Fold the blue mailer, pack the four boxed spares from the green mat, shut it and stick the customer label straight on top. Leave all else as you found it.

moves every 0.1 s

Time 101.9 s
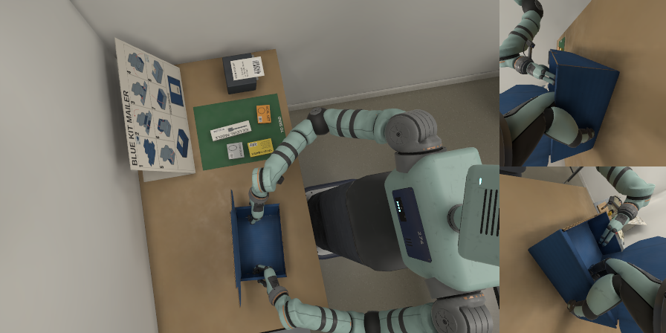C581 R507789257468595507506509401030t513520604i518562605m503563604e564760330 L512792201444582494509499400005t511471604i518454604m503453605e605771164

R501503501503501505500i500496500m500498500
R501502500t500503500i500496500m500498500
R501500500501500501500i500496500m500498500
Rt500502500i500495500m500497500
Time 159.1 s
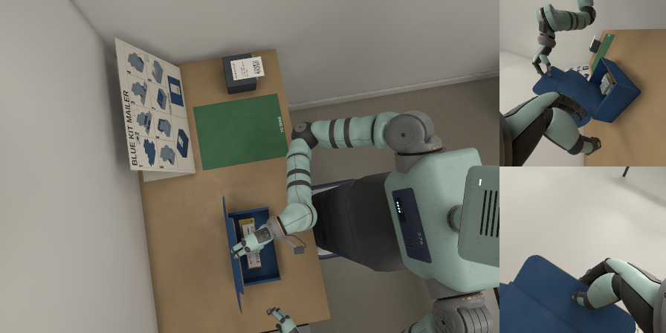C581 R497729225438564454433426488000t514533604i518546605m504543605e550750315 L525762173451587508539530413040t513487605i518435605m503434605e616765146

R518509503497500518500m500493497
R518512503497500517500
R517515503497500517500t500515494i498487495e517514512
R514517503497500518500e516512511
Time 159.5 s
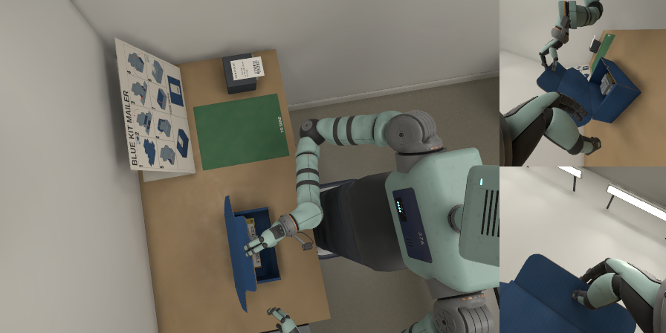C581 R505733226424543452455411492000t514536603i518548605m503544606e558757320 L525762173451587508539530413040t513487605i518435605m503434605e616764146

R512519503497500517500t500512495i499485494m501491495e516513509
R510521502497500516500
R507523502498500514500t499509496m502488493
R505525501498499512500
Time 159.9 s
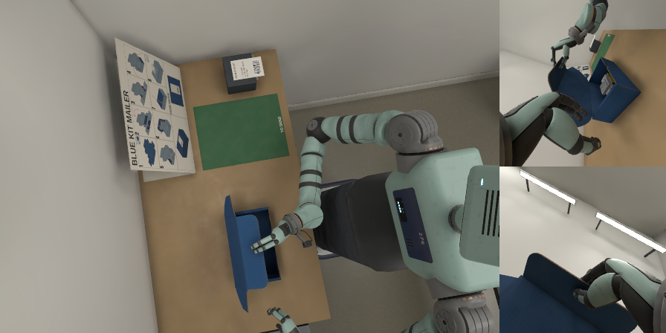C581 R510740227416521451478402496000t514537603i517547605m504546607e564762323 L525762173451587508539530413040t513487605i518435605m503434605e616765146

R502524500498499511500
R500522500499500509500t499513495i499490496
R500514500499500505500
Rt500516493i500493497m496489494
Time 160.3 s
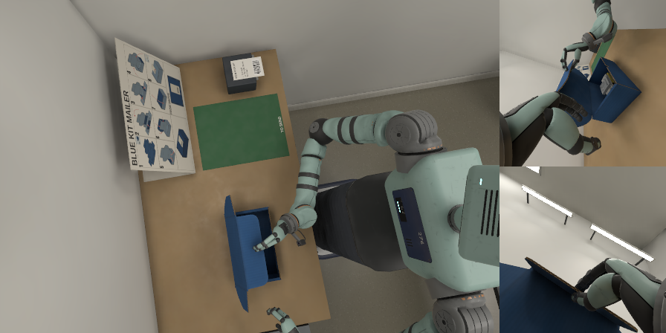C581 R511747228414507450492400499000t513532604i517544604m508546606e566764322 L525762173451587508539530413040t513487605i518435605m503434605e616765146

hold
hold
Rt503514494
R499503501t502511496i499493497m499489495 Lt500497500i500503500m500503500
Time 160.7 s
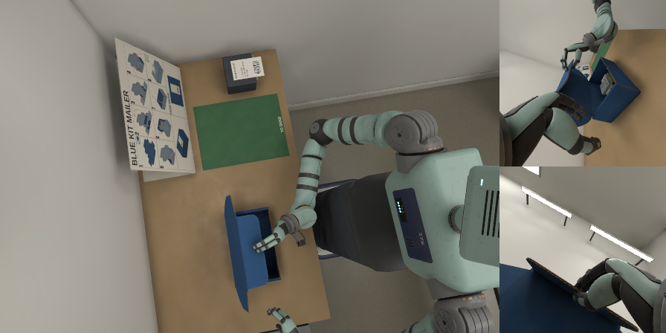C581 R511747227414507450493400499000t512534603i518545605m504548607e566764322 L525762173451587508539530413040t513487605i518435605m503434605e616765146

R501505502t501504499i499498499m500496498 Lt500495500i500505500m500505500
R502508502501501499500t500499500i500501500m501500500 Lt500499500i500501500m501500500
R501510502t500499500i500501500m501500500 Lt500493499i500504499m500502499
R501511501t500498500i500500499m501500499 Lt500498500i500501500m500502500
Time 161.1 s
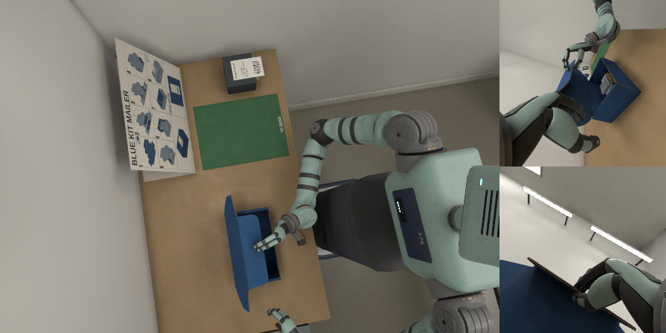C581 R511750228413507450493400499006t512532604i518549606m505553608e567765322 L525762173451587508539530413033t513483604i518438605m504437605e616765146

R500512500t500497500i500500499m500499498 Lt500495499i500504499m500502500
R499512500t500494500i500503499m500502498 Lt501488497i500509498m500505499
R499511500t501486500i500510499m499506497 Lt500501500i500499500m500501500
R498508500i499512499m499504496
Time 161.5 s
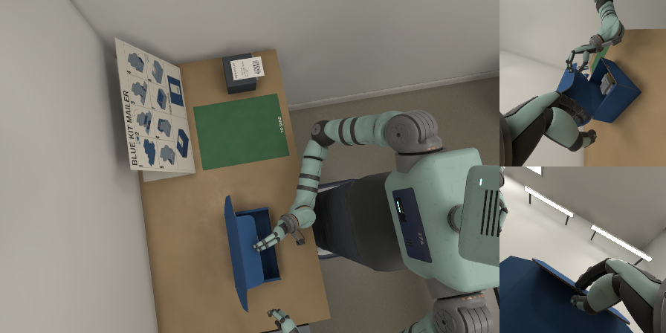C581 R511755228413507451493400499021t512525604i519555605m505562608e569766321 L525762173451587508539530413020t513475603i518445604m503441604e616765146

R500498501t501493501i499510500m498500496
R503487502500500499500i499506500m498497497e496496503
R503480502i499502500m499495498
R501477501i500498501m499495499 L501498501500501501500
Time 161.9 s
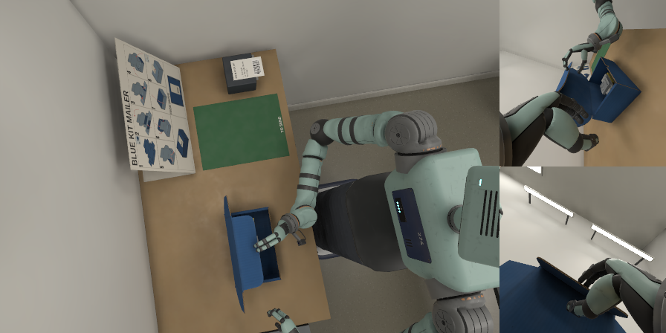C581 R512751228414508450492400498034t513518605i517565605m503564604e568765322 L525762173451587508539530413029t513482604i518439605m503440605e616764146

R498475501i500496501m500495500 L500497502500504506500
R498472501m500495500 L498496502499508512500
R505471502 L498495502498510515500
R512475504500500501500 L498495502499510515500
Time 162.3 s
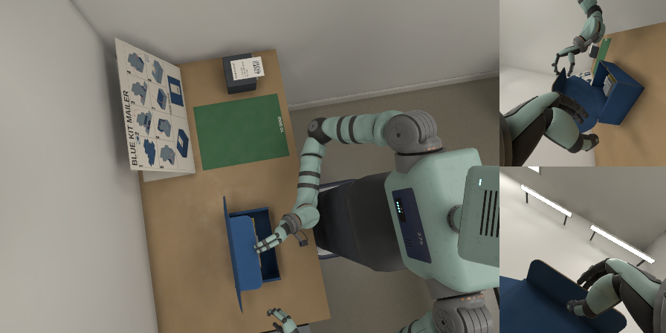C581 R512739228414509450491400498030t513518605i517561606m503559604e565763323 L523760174439578512525533409029t513482604i518439605m503440605e617766148

R508487510505498506500m500500501e492489517 L498496502499510514500
R499499516510496511500m501502502e487479528 L498496502499510514500
R494504520512495513500 L497495502499510515500
R493505520512494513500 L496495502498510515500
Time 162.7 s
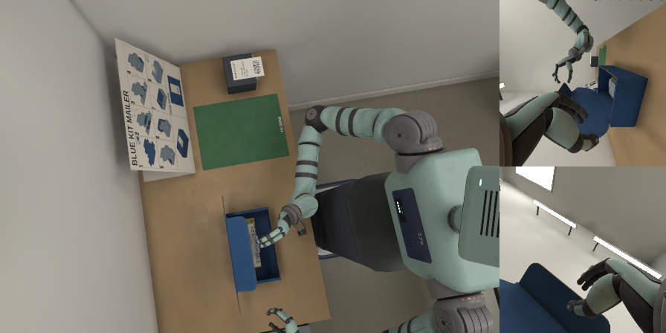C581 R512737234415503447505401486030t513518605i517561606m504560606e561756333 L521758174426563522503535406029t513482604i518439605m503440605e616769152

R494506519512494513500 L497496502498509514500
R495505519512495513500 L498496501499509514500
R495506519512495513500 L498495501499510515500e491502508
R494505518512495513500 L497495502499510515500e489501508
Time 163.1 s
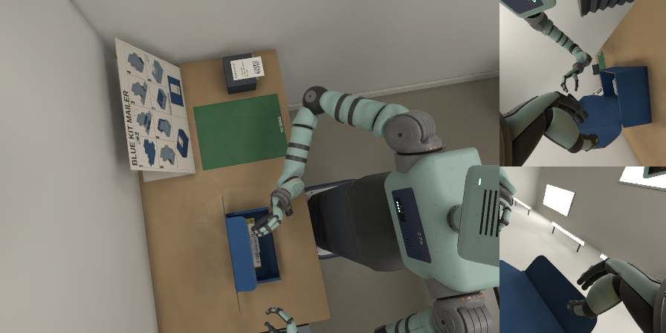C581 R510740242420497440527409469030t513518605i517561606m504561606e558745344 L520756175417546532481531407029t513482604i518439605m503440605e614770155

R494505519512495513500 L496496502499510514500e489498504
R494505519512495513500 L496496501499510514500e488497502
R494505519512494512500 L497496501498510514500e488496502
R494505518513494512500 L497496501498510514500
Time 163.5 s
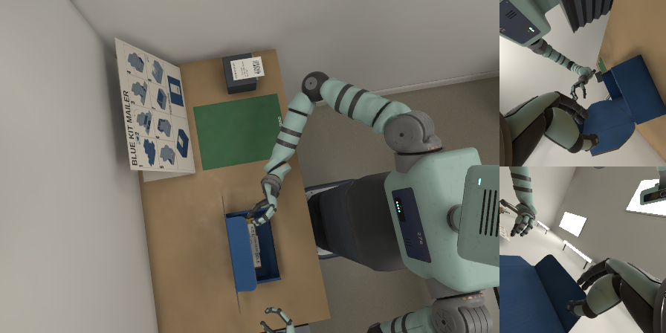C581 R506743250426493433547423457030t513518605i517561606m504561606e556734351 L517755176415528545461523411029t513482604i518439605m503440605e609769156

R494504518513495513500 L496495501499510515500
R494505519512495513500 L495496500499509515500
R494505519512495513500 L488497499498509514500
R494504518512495513500 L478497498498509512500
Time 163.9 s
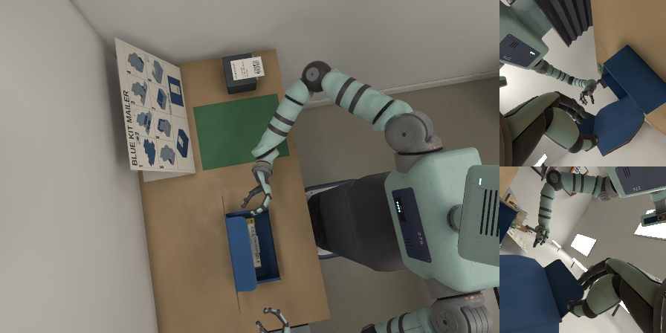C581 R504746258433492426564444448030t513518605i517561606m504561606e555724354 L514753176418510557444510418029t513482604i518439605m503440605e601765156

R494504518512495513500 L465499495499508511500
R494505518512495513500 L459500494499507510500
R494504518512495513500 L474499497499504506500
R493504518513495512500 L492498500
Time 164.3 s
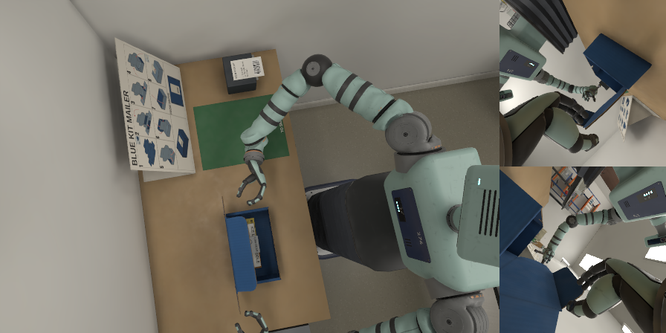C581 R500749266441494420577468445030t513518605i517561606m504561606e554717355 L499753175424499565435501424029t513482604i518439605m503440605e584752155

R488504516512495512500
R478504513511495512500e486491485
R464506510511495511500e477495472
R457507507510496510500e472497461
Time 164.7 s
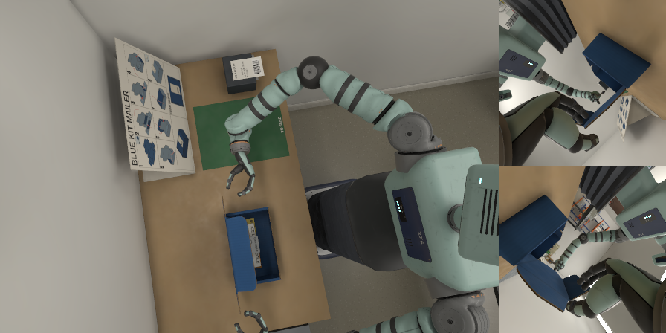C581 R490752272448498414585492449030t513518605i517561606m504561606e548713349 L500753175424500565435500424029t513482604i518439605m503440605e584752156

R471503503506498506500e482496471 L500499499
R490498500e494497488
hold
R503498500500501501500
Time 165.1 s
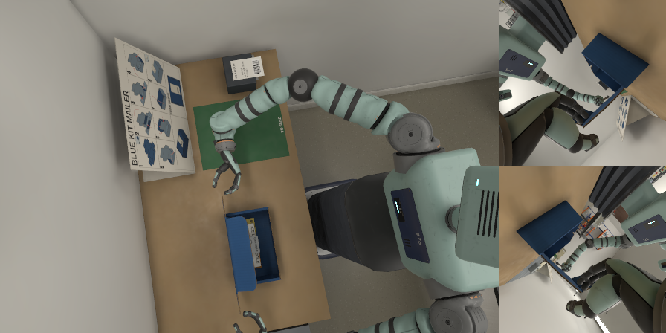C581 R482753273450500413587500450030t513518605i517561606m504561606e543712342 L499753174424500565435500424029t513482604i518439605m503440605e584752155

hold
hold
hold
hold
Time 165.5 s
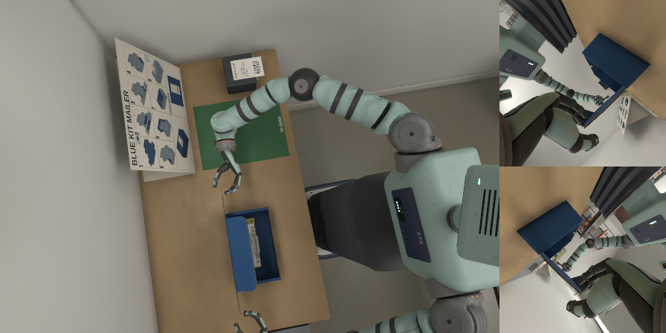C581 R482753273450500414586500450030t513518605i517561606m504561606e543712342 L499753175424500565435500424029t513482604i518439605m503440605e584752155

R502498499
R502497499
R502497499
hold
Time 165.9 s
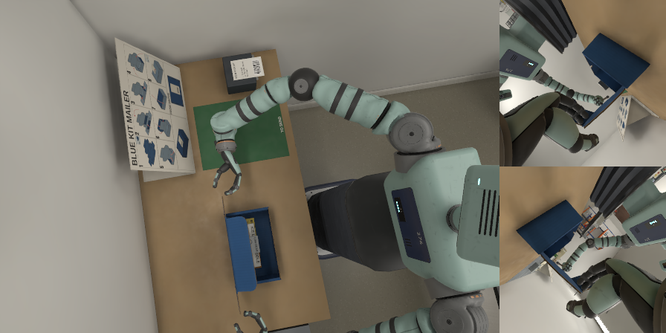C581 R482753272450500414586500450030t513518605i517561606m504561606e543712342 L499753175424500565435500424029t513482604i518439605m503440605e584752155

hold
R505499490t500504500i500496500m500496500 L501499510t500498500i500502500m500502500
R509498481t500506500i500494500m500494500 L501499521t500496500i500504500m500504500
R509498478t500506500i500493500m500494500 L501499524m500504500
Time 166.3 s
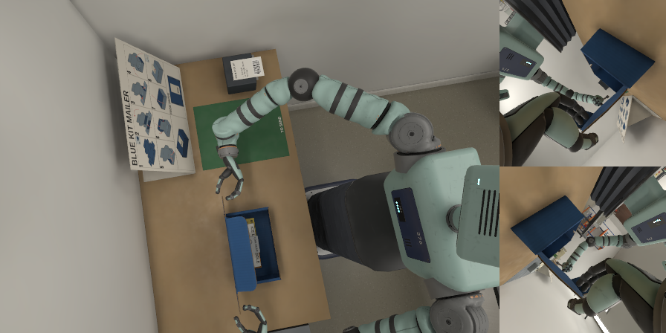C581 R484753267450500414586500450022t513522605i517557606m504556606e543711342 L499753180424500565435500424024t513479604i518442605m503442605e585754158

R507498479t500506500i500493500m500494500 L500498522t500496500i500504500m500504500
R504498487t500505500i500493500m500494500 L500498513t500497500i500504500m500504500
Rt500501499i500493499m500494499 Lt500497500i500504500m500504500
Ri500493499m500494499 Lt500499500i500504500m500504500
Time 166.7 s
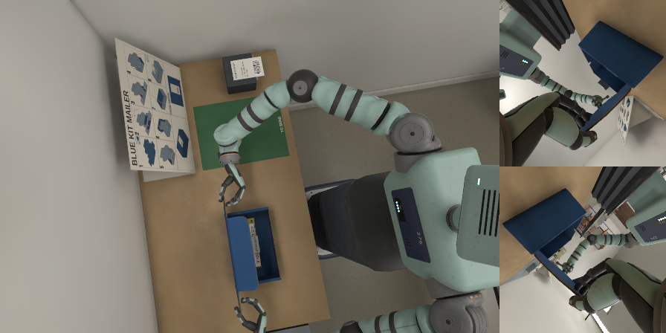C581 R486753262450500414586500450011t513526605i517548605m504550606e542711340 L498753185424500565435500424017t513476604i518447605m503447605e585756161

R502498500i500494500m500499500 Lt500502500i500504500m500504500
Ri500495500 Li500504500m500504500
Rt500504499i500498499m500498499 Li500504500m500505500
Rt501513497i500494497m500495498 Li500504500m500505500
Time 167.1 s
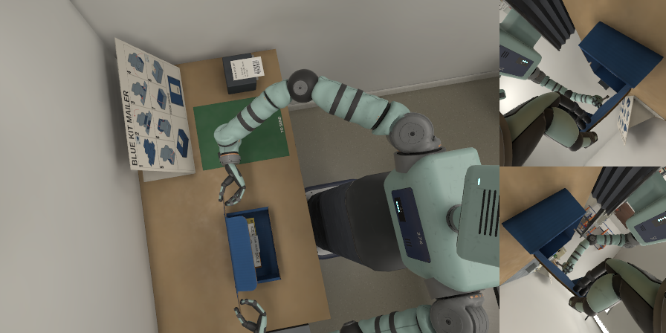C581 R486753262450500414586500450008t513525604i518545606m504548605e542711340 L499753185424500565435500424014t513478604i518451605m503452605e585756161

R503499500500502500500t502520493i499489494m500493497 L503499501i500504500m500505500
R511499497500507500500t502519493i499487494m500493497 L510500507500494500500i500505500m500505500
R519500493500513499500i499486494m500492497 L517500512500487500500i500505500
R521500492500517500500 L518499514500483501500t500494499i500502499m500501499
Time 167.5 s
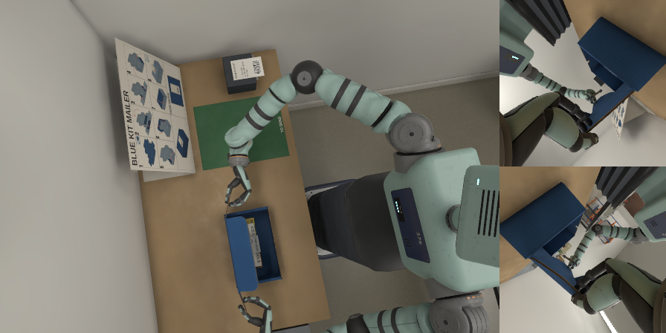C581 R490753261438500422578499438000t513531603i518542604m504544604e545709346 L503753188416501554446500416011t513481604i518457605m503457605e592764164

R519500491500518500500t502516494i498489494m500494497 L515500514500482501500t501484497i500505497m500502498e534526519
R516501490500519500500m500496498 L512501514501482500500t502477493i499509494m500504497e534521513
R515501488500519500500 L510502515501482500500t502479493i499509495m501505497e534518512
R515502487500518500500 L510502516500481501500t502484494i499508496m501506497e533516513
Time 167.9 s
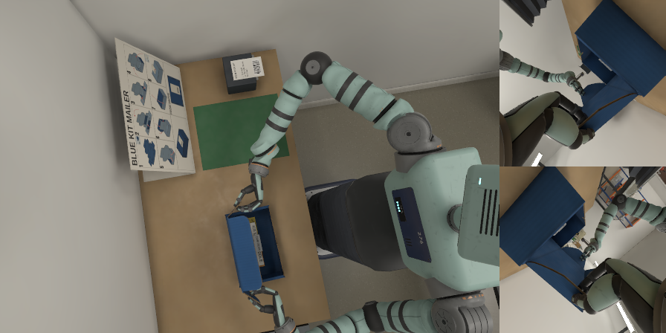C581 R497754257418500443557500418000t512530603i515541603m503542603e551712354 L507754193404500528472500404000t512471603i517461602m504459603e607774171

R514502487500518500500 L510503517500482501500e531513513
R513503486500518500500 L509504517501482500500i500508497e528510514
R514504486499517501500 L508505517501483500500m500504498e526508515
R515508489500513500500 L511508515500488500500i501509496e524506511
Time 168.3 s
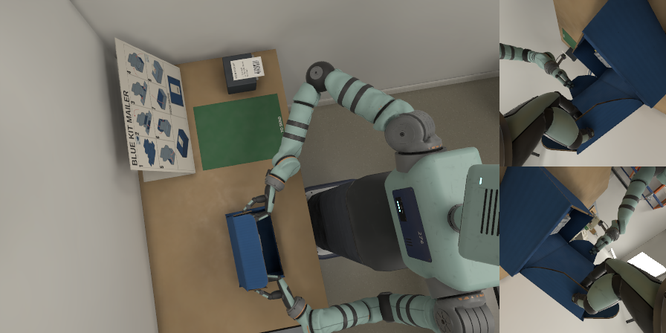C581 R503756253406500465535499406000t512531603i514542603m503543604e558730356 L511756199400500502498500400000t512471603i515460603m505460603e620779177

R515512493501509500500 L514511512500493500500e522504505
R515515497 L515515508t503485495e521502495
R514518500500501500500 L515519505e519500486
R513519503500499500500 L513522502500502500500e517498482
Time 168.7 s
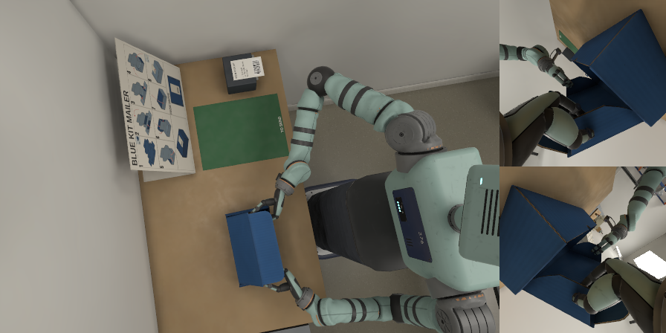C581 R510763252405500469531500405000t512532603i514542604m503542604e560735354 L518763202400499498502500400000t511472603i520461603m505460603e630780176

R511520505 L512523500500503499500e515498486
R508521506499499500500 L510524498t505484494i497508496m499503499
R506520506500498500500 L509523496500502499500
R504513504 L506516496
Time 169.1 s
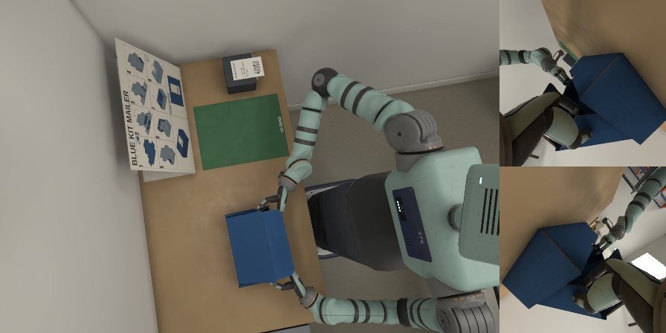C581 R513772255406500467533500406000t512532603i514542604m503543604e565740356 L522771202400499500500501400000t510470603i519460604m503459604e637779173

Rt502516494i502487495m500496499 Lt507483494i497512494m501507498
hold
Lt507485495i497514493m501508496
hold
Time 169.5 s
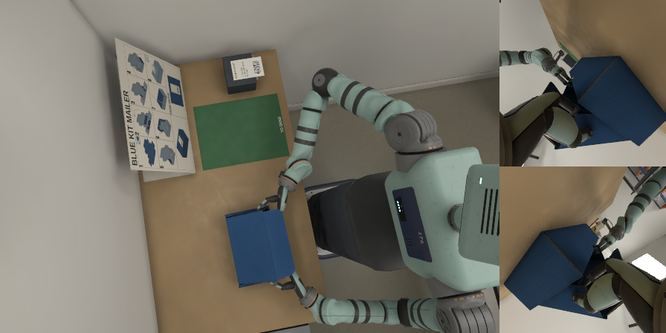C581 R513773255406500467533500406000t512532603i517542605m503543605e565741356 L522772201400499500500501400000t511469603i518459604m506459605e637779173

Lm499509495
Rt501515494m501495497 L501499499500500500500
hold
Lt506484494m497509495
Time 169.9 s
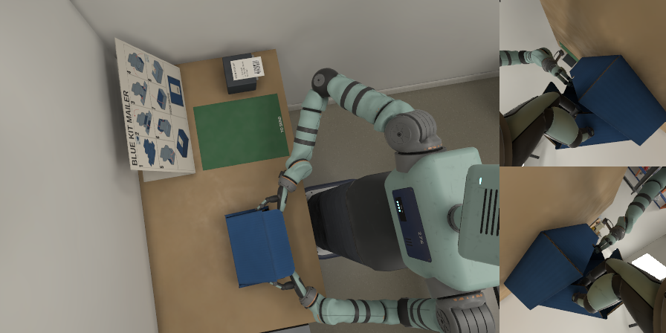C581 R513773255406500467533500406000t512532603i517542605m503543604e565741356 L522771201400499500500501400000t512470603i518460604m507459605e637779173

hold
L501498500500500500500
hold
hold
L501500499t507484494m498510494
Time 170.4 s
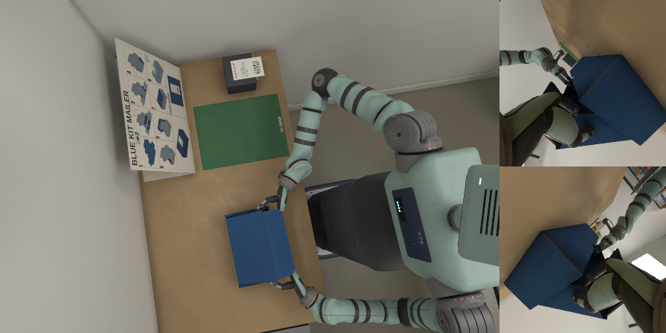C581 R513773255406500467533500406000t512532603i517542605m503543604e565740356 L522771202400499500500501400000t513470603i518460604m507459605e637779173

Lt505488496i498510495m497509495
Lt502496499i499504499m500503499
Lt500501500i500499500m502500500
Lt500501500i500499500m501499500
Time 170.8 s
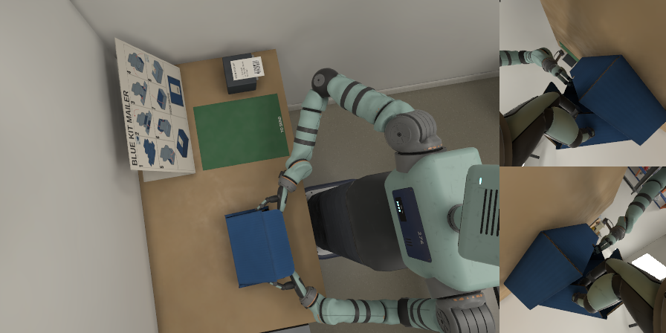C581 R513773255406500467533500406000t512532603i517542605m503543604e565740356 L522771201400499500500501400000t512471604i518459605m507459606e637779173

Lt500502500i500498500m501498500
R501499500 Lt500502499i500497499m501498499
Lt500506500i501489500m501490500
Lt500511501i500482499m500483501
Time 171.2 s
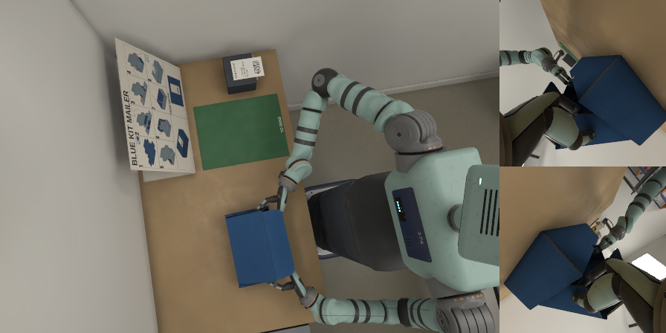C581 R513773255406500467533500406000t512532603i517542605m503543604e565741356 L522771201400499500500501400006t512474603i518456605m508454605e637779173

Lt500515501i500481500m498480501
Lt500518501i501481501m498484500
Lt500519500i499481500m498485499
Lt501516501i499481500m497483499
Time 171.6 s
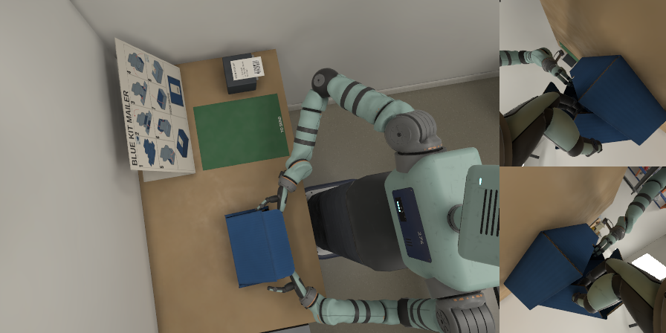C581 R513773255406500467533500406000t512532603i517542605m503543604e565740356 L522771201400499500500501400049t512494605i519431606m506432606e637779173

Lt501517498i499482499m498481499
Li500487499m498484499
Lt500506498
Li500497499
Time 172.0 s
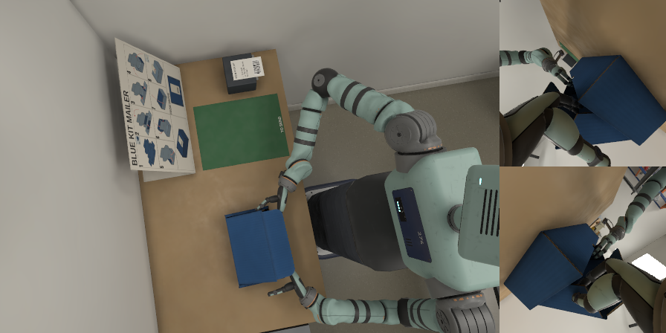C581 R513773255406500467533500406000t512532603i517542605m503543604e565740356 L522771201400499500500501400080t513510603i518412604m504412605e637779173

Lm500498500
hold
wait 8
L503499500
L510501502499499499500
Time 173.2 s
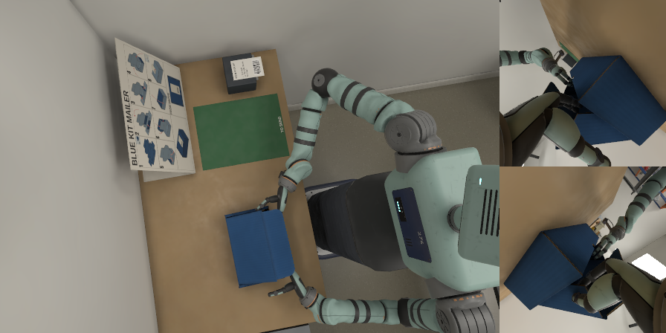C581 R513773255406500467533500406000t512532603i517542605m503543604e565740356 L522772201400499500500501400080t513511603i518411604m503410605e638779173

L518503503499498499500
L524501501500500500500
L527497496501505500500
L522496479501509497500
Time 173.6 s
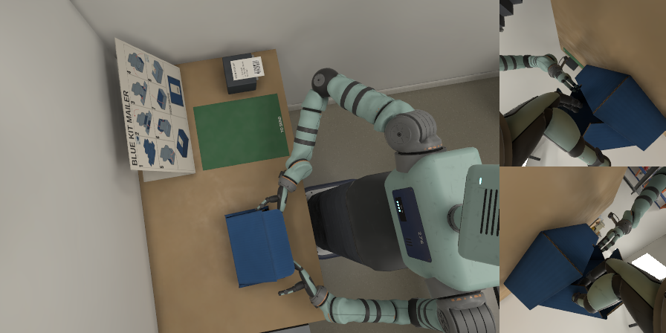C581 R513773255406500467533500406000t512532603i517542605m503543604e565741356 L532772202400500502498500400080t513511603i518411604m503410605e647778172

L515495465502509493500
L507491469502502489500
L501488480502493486500e499488474
L498487486501489485500e496492483
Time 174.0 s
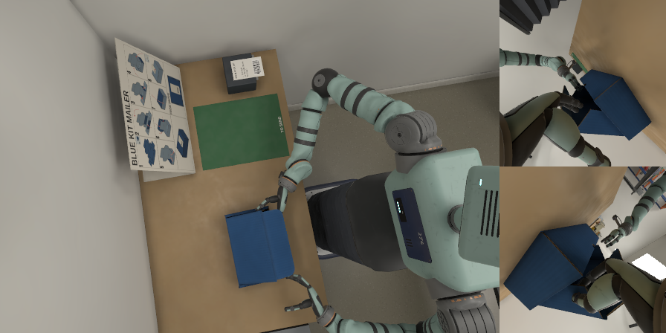C581 R513773255406500467533501406000t512532603i517542605m503543604e565740356 L536770189401516504496504400080t513511603i518411604m503410605e648772156

L497487488501489485500e493496489
L496487488502489485500e489499495
L494488489502489485500e483502499
L489489493502488485500
